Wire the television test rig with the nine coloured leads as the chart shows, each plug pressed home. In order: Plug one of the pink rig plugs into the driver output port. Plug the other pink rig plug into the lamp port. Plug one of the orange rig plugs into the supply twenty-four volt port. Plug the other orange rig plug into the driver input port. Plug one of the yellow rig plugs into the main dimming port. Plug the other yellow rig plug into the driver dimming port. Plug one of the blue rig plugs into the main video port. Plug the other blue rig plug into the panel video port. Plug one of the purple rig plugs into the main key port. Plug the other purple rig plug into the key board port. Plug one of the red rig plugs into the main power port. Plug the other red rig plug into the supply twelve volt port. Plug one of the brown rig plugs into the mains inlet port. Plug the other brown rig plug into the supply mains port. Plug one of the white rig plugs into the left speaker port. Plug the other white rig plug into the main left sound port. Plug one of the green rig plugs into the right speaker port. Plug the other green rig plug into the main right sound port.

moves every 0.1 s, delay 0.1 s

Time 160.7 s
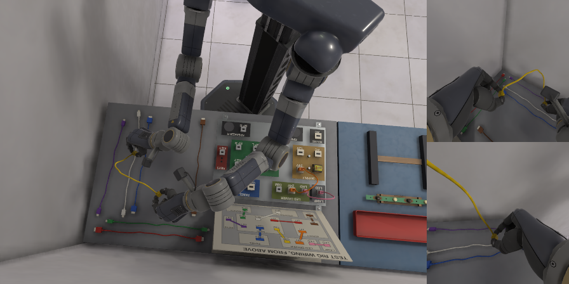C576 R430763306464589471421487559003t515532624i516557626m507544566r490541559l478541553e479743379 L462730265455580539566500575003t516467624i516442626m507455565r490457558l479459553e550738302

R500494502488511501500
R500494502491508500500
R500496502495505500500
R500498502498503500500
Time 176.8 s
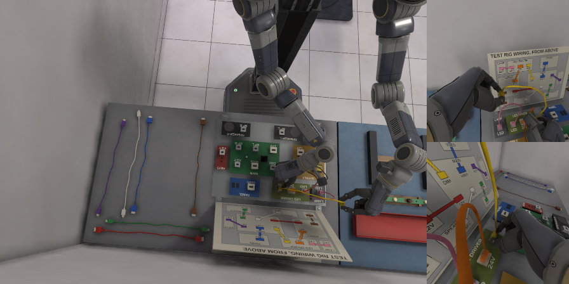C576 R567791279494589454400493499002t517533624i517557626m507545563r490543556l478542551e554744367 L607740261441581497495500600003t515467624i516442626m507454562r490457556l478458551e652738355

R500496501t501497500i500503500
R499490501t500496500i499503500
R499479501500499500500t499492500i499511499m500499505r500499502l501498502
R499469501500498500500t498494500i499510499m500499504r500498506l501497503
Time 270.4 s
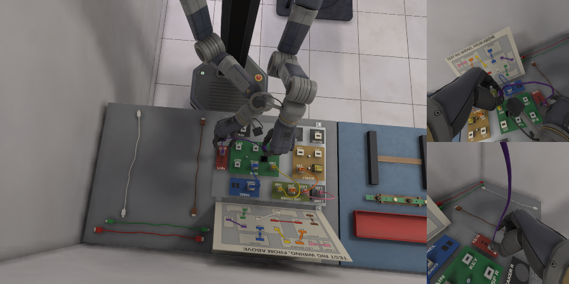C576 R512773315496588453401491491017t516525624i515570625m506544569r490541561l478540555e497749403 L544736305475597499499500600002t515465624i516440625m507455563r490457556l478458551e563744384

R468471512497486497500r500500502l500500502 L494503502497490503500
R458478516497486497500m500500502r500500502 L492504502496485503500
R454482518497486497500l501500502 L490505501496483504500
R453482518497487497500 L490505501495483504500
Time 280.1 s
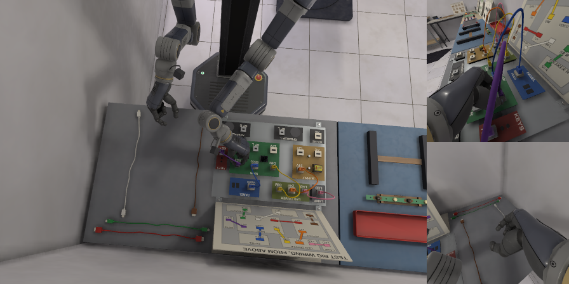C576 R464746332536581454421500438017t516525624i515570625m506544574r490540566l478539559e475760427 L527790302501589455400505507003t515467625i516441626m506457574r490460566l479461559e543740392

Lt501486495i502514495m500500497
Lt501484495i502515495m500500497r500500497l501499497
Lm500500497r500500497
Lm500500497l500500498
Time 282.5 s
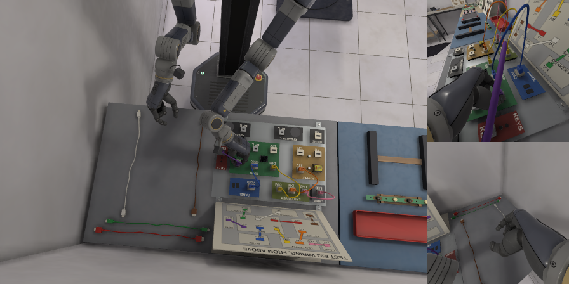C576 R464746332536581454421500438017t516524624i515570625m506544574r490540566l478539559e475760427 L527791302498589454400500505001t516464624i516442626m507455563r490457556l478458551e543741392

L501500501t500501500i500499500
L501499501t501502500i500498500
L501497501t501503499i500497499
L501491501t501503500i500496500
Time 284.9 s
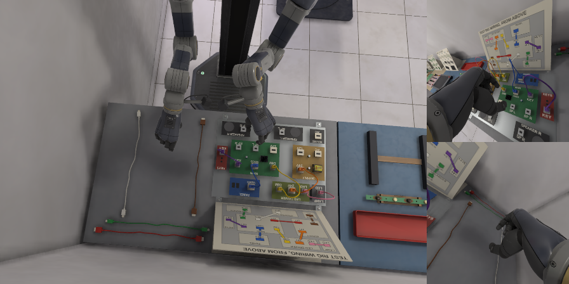C576 R467753313486598486486484402022t515521624i515573625m506544574r490540566l478539559e474755407 L537745318496599488445508583023t515480625i515427625m507457574r490460566l479461559e553749397

R504504490504488512500 L510501516505516495500
R504504490503489512500 L509501516505516495500
R503504490503489513500 L509501516505515496500
R503504490504489513500 L509501515505514496500
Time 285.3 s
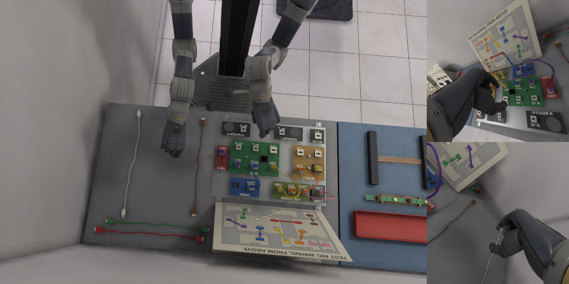C576 R468756308469594488506489401022t515521624i515573625m506544574r490540566l478539559e473753404 L541746326502600496467504594023t515480625i515427625m507457574r490460566l479461559e557751400

R503505490504489512500 L507501511504511497500
R503505491504489511500 L504501508502508498500
R503503494503492509500
R502501496501495506500
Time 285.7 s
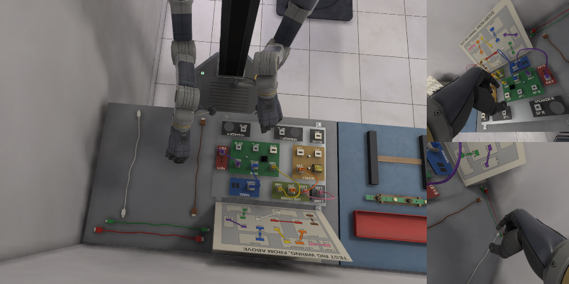C576 R468758303455588487524498403022t515521624i515573625m506544574r490540566l478539559e473751400 L544746330506600500482501598023t515480625i515427625m507457574r490460566l479461559e560753401

hold
R500500501500499500500
hold
R500499501500500500500
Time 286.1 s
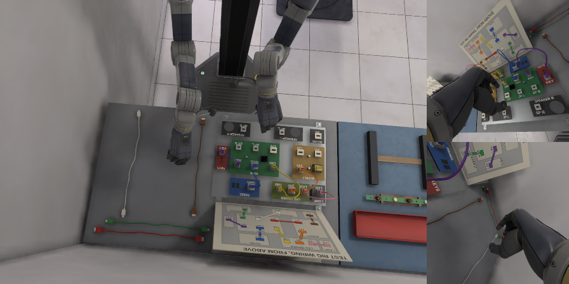C576 R468758302452587486527500404022t515521624i515573625m506544574r490540566l478539559e472751399 L543746330506600500482501598023t515480625i515427625m507457574r490460566l479461559e560753401

hold
B504500498
B511500494
L500500500501500500500 B519501489
B527501485
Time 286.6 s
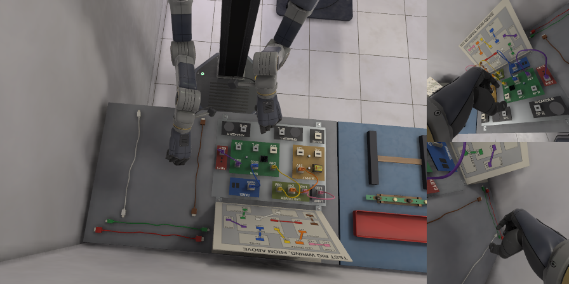C576 R467757301452586486527500404022t515521624i515573625m506544574r490540566l478539559e472751398 L542746329506600500483501599023t515480625i515427625m507457574r490460566l479461559e559753399

B534500481
B539500477
B544501474
R500499502 L500499502 B549501472
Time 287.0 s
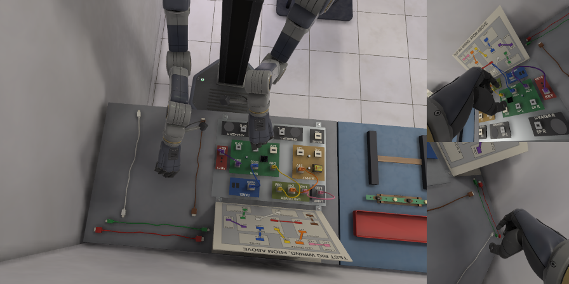C576 R458758290451587490521500402022t515521624i515573625m506544574r490540566l478539559e468751386 L534746313506600501488500599023t515480625i515427625m507457574r490460566l479461559e555753383

B552500470
B554500469
B555500468
B555500468
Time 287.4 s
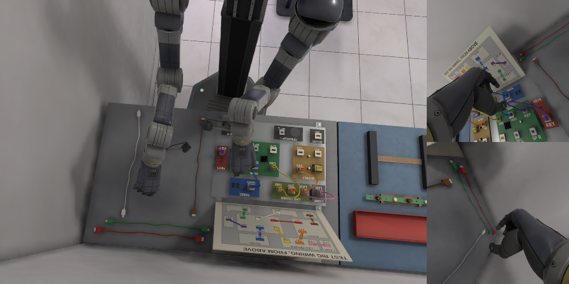C576 R441758274450587494512500401022t515521624i515573625m506544574r490540566l478539559e460751369 L520746290506600500498500600023t515480625i515427625m507457574r490460566l479461559e547753358

B554500468
B552501470
B549501472
B544501475
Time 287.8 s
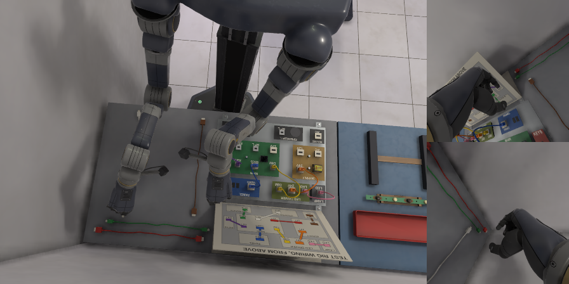C576 R422758259450587499502500400022t515521624i515573625m506544574r490540566l478539559e450751352 L502746267506600500507500600023t515480625i515427625m507457574r490460566l479461559e535753332

B538500478
B532500481
B526500485
B519501489
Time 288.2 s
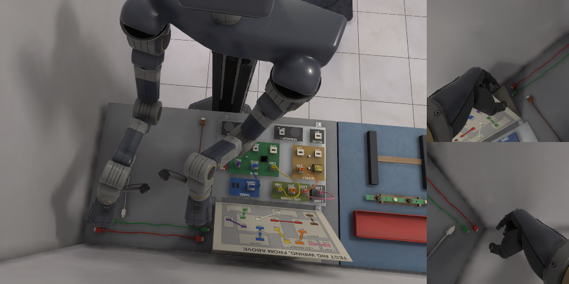C576 R407758250450587503495500400022t515521624i515573625m506544574r490540566l478539559e442751341 L487746252506600499514500599023t515480625i515427625m507457574r490460566l479461559e525753315

B511501494
hold
hold
hold
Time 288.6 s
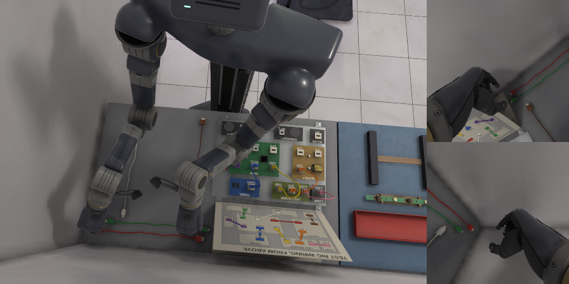C576 R403758247450587504493500400022t515521624i515573625m506544574r490540566l478539559e440751337 L483746247506600499517500599023t515480625i515427625m507457574r490460566l479461559e522753309

hold
hold
hold
hold
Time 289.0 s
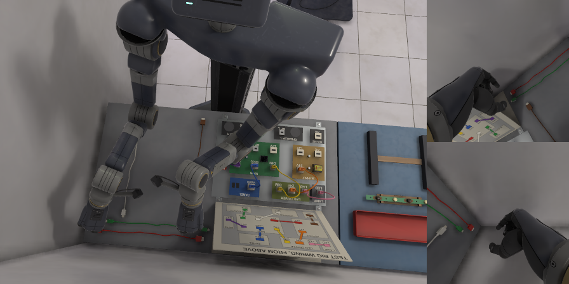C576 R403758247450587504493500400022t515521624i515573625m506544574r490540566l478539559e440751337 L483746248506600499517500599023t515480625i515427625m507457574r490460566l479461559e522753309

hold
hold
hold
R498507497500500502500
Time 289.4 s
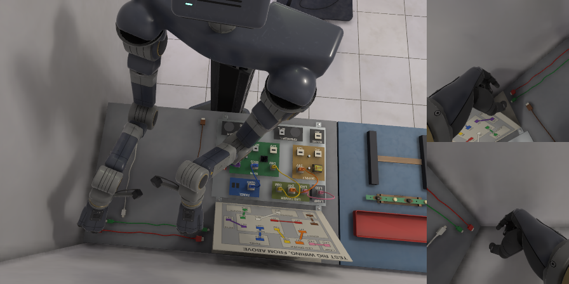C576 R403758247450587504493500400022t515521624i515573625m506544574r490540566l478539559e440751337 L483746248506600499517500599023t515480625i515427625m507457574r490460566l479461559e522753309

R495517493500500503500
R491528488501500505500
R488537484501501508500
R487542482500501509500
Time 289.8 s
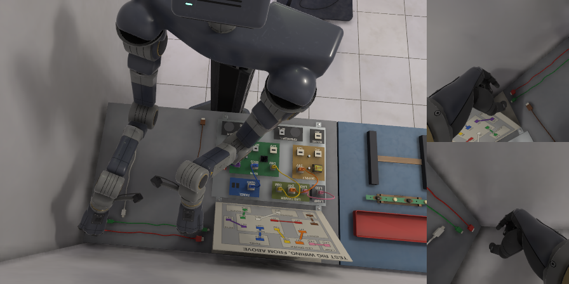C576 R400765244446584504493501400022t515521624i515573625m506544574r490540566l478539559e440751337 L483746248506600499517500599023t515480625i515427625m507457574r490460566l479461559e522753309

R488543483500500508500
R492540488500500506500
R496536494499500504500
R498527498
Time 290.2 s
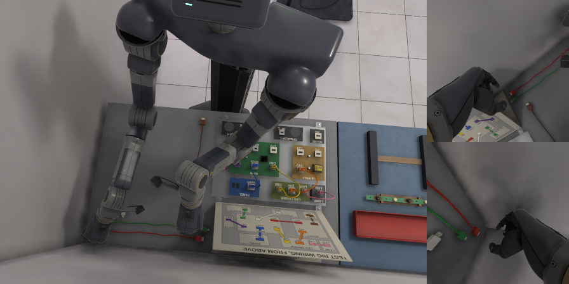C576 R395784237437578506491501400023t515521624i515573625m506544574r490540566l478539559e440750336 L483746248506600499517500599023t515480625i515427625m507457574r490460566l479461559e522753309

R500517501
R501508501
hold
hold
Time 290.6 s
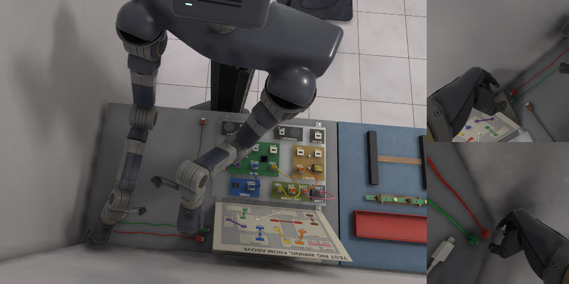C576 R394792236436577505491500400023t515521624i515573625m506544574r490540566l478539559e440751336 L483746248506600499517500599023t515480625i515427625m507457574r490460566l479461559e522753309

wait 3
R500498501
hold
R500499501
hold
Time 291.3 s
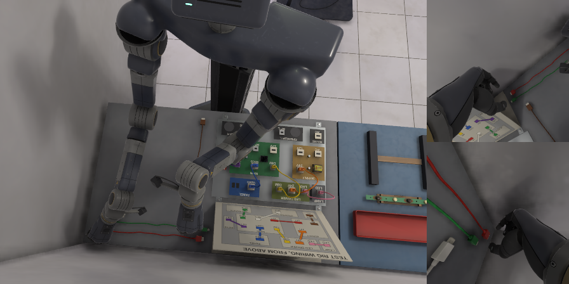C576 R394792236436577505492500400023t515521624i515573625m506544574r490540566l478539559e440751336 L483746248506600499517500599023t515480625i515427625m507457574r490460566l479461559e522753309

hold
R501509501501500504500t500504500i500496500
R502518500501500508500
R502518500501500509500
R502513500500500508500t500503500i500496500
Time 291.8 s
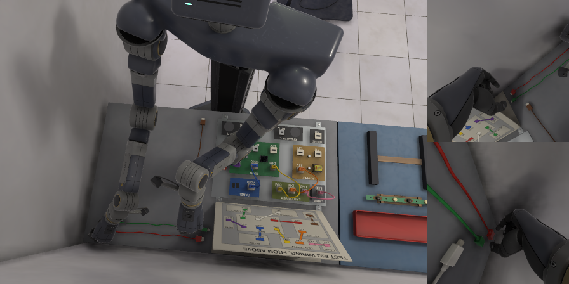C576 R394797236430571506491500400018t515524624i515570625m506544574r490540566l478539559e440750336 L483746248506600499517500599023t515480625i515427625m507457574r490460566l479461559e522753309

R501507501500500505500
Rt500502500i500496500
Rt500503500i500496500
Ri500496500
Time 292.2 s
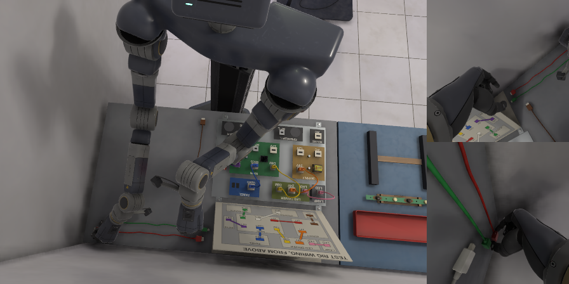C576 R394800236426567506491500400014t515526624i515567625m506544574r490540566l478539559e441750335 L483746248506600499517500599023t515480625i515427625m507457574r490460566l479461559e522753309

Rt500503500i500495500
R501498501t500503501i500495500
R502492501t500503501i500494500
R503483501t501500500i500498500
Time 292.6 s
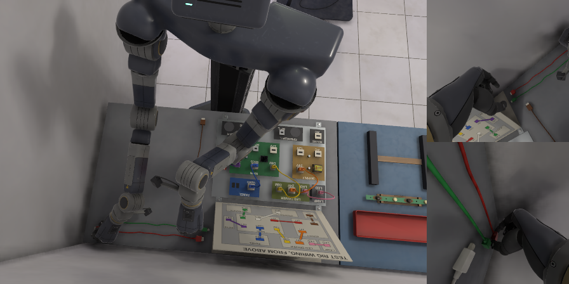C576 R394799236426567506491500400009t515529625i515563626m506544574r490540566l478539559e441750335 L483746248506600499517500599023t515480625i515427625m507457574r490460566l479461559e522753309

R504472501500500499500t501506498i501494498m500500499r500501499l500500499
R505464501500500498500t501511496i502489496m500500497r500500497l500500497 L501500500
R506467501499501494500t501515495i502486495l501500497 L501505498499499497500
R506475501498502489500t501514496m500500497r500500497 L502513494499499493500
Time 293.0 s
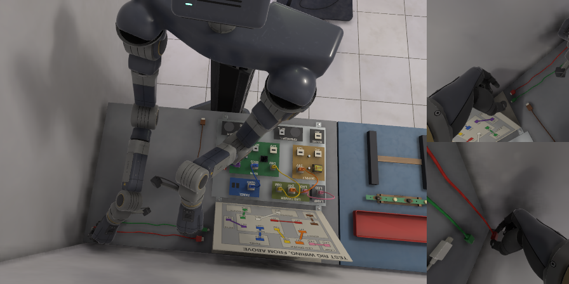C576 R396787236428569506491500400008t515529624i516561625m506544573r490540564l478540557e441751336 L483747247506600499516500599023t515480625i515427625m507457574r490460566l479461559e522753309

R505481501498502485500t501514496m500500497r500500497l501501498 L502523489499498489500
R505485502498501484500m500500497l501501498 L502530484498497485500
R505487503498501484500m500500497r500500497l500500498 L502534483497497483500
R505487503498502483500m500500497l500500498 L503535482497497482500
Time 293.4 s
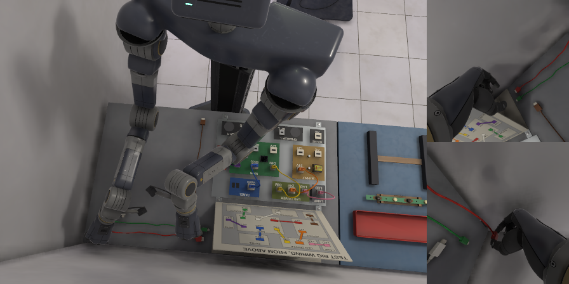C576 R399780236446584505489499401007t515530624i515561625m507544569r490540561l479540555e441750335 L485758241526597498513499599023t515480625i515427625m507457574r490460566l479461559e523753309

R505487503497502483500m500500497r500501497l500500498 L503536482497497482500
R505487502497502483500 L503535482497497483500
R505487503498502483500m500500497r500501498l500501498 L503536483497497483500
R505487503498502484500 L503536484497498485500
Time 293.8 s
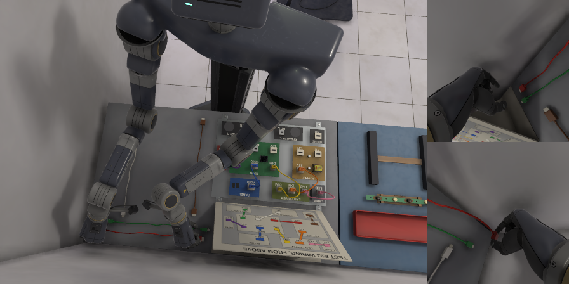C576 R402775237469595503486499401007t515530624i515561625m507544566r490541558l479540553e439749333 L487774233551586497507499600023t515480625i515427625m507457574r490460566l479461559e522752307

R505488502498502484500 L502536489498499489500
R505489502498501485500m500501498r500501499l500501499 L502534494499499494500
R504491502498501489500 L501526498
R503494502499501492500 L501517500
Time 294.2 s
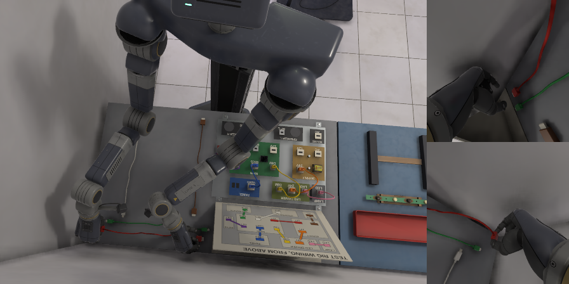C576 R405770238492600501484500401008t515530624i515561625m507545563r490541556l478542551e438747331 L488789228564577497505500600023t515480625i515427625m507457574r490460566l479461559e520750304

R502497502r499502499 L501508501
L501502501500500500500
hold
hold
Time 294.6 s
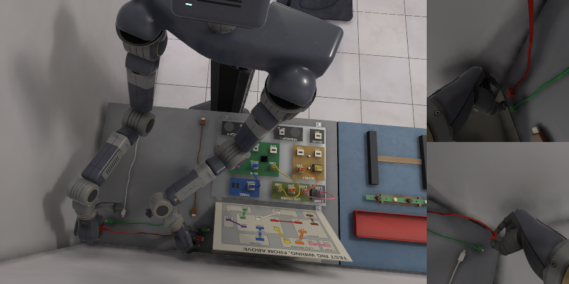C576 R406769238497600501483500401008t515530624i515561625m507545562r490543556l478542551e437746330 L488792228564577497505500600023t515480625i515427625m507457574r490460566l479461559e520750304

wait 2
L500509503499501498500t500495500i500505500
L499518504499502495500
L499517503500502493500t500495500i500505500
L499512501500502494500t500495500i500505500
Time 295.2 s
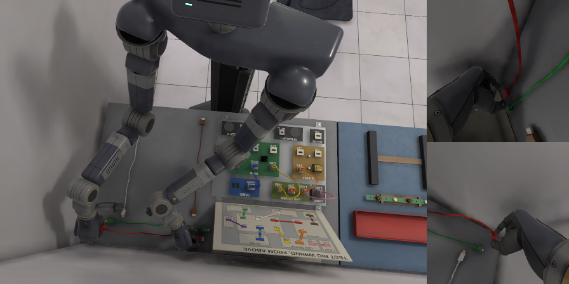C576 R406769238497600501483500401008t515530624i515561625m507545562r490543555l478542551e437746330 L488796229567574495507501600018t515476625i515430625m507457574r490460566l479461559e519750304

L500506500t500496500i500505500
L501502501t500495500i500505500
L501500501t500495500i500505500
Lt500495500i500505500
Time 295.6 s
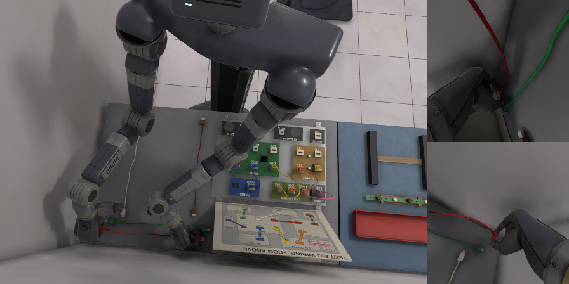C576 R406769238497600501483500401008t515530624i515561625m507545562r490543555l478542551e437746330 L487800229571571494508500600010t515471625i515435626m507457574r490460566l479461559e517749303

Lt500498499i500502499
L501498501t501493498i501507498m500500499r500500499l500500499
L499492501t502488496i502512496m500500497r500500497l501500497
R501498501499500500500 L495482501t502490497i502510497
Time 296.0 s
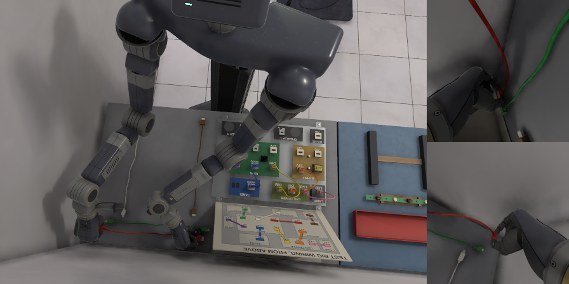C576 R406770238497600501483500401008t515530624i515561625m507545562r490543555l478542551e437746330 L487799229570571494508500600008t514470624i515437625m507457574r490460566l479461559e517749303

R500496504498502498500 L490470502499499501500t501494498i501506498m500500497r500500497l501499497
R498494508498505497500 L488463503498498502500m500500497r500500497l501500497
R497489513497508494500 L487467504497496506500m500500497l500500498
R496485517496510492500 L488474504496494509500m500500497r500500497l500499498
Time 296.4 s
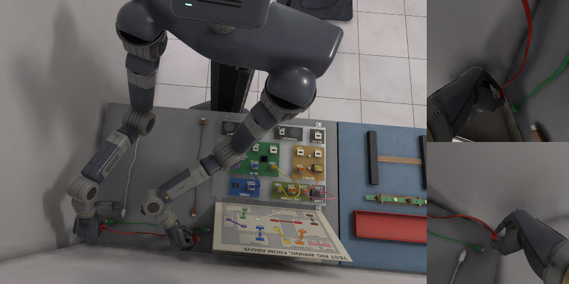C576 R405768239500600499480499402008t515530624i515561625m507545562r490543555l478542551e438747331 L483788229569572494507502600007t515469624i516438625m507456570r490460562l479461555e515747303

R495483519495512491500 L488479504494492512500
R496483519495512490500 L488483504493490513500m500500497r500499498
R496483519495512490500 L489484505494490513500
R495483519495512491500 L489484505494490514500
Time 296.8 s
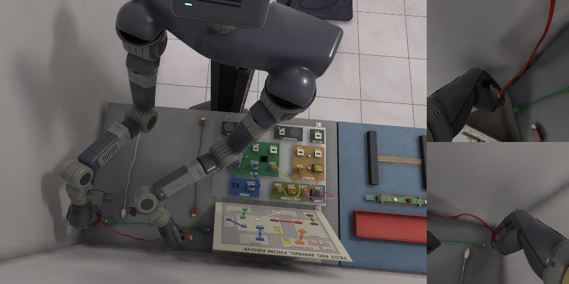C576 R403761247513599490463496407008t515530624i515561625m507545562r490543555l478542551e439750335 L477779231557582495494511599007t515469624i515438625m507456567r490460559l479460553e513746303

R496482519495513491500 L489484505493490514500
R496482520495513490500 L489484505493491514500
R496483520495512490500 L490484505493491514500
R496484520495512491500 L489484505493490513500
